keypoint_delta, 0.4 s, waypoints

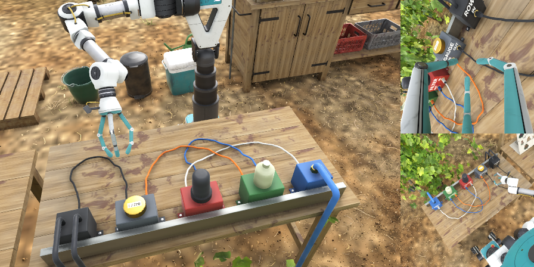R -307 787 718, 16 74 -65, -17 67 72, 55, tips 0 -34 199, 29 17 199, -29 17 199. Base. Camera 1705, -1 69 72, 100 1 0

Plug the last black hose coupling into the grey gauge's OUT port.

done
